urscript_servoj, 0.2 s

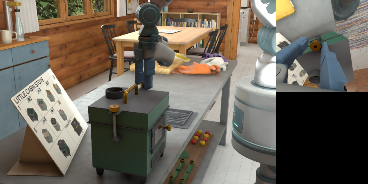R joints -12 26 113 -1 41 -23, 512 98 256, 0 -1 -100, -58 82 -1, 41. Torso joints 241. Base. Camera 479 1291 590, 5 -96 -29, -100 -5 0
servoj([-0.2036, 0.4471, 1.9728, -0.0101, 0.7187, -0.4068])
rq_move(139)
set_torso([0.241])
set_base([0.000, 0.000, 0.0000])

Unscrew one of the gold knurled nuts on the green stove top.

servoj([-0.2074, 0.4642, 1.9446, -0.0147, 0.7267, 0.1327])
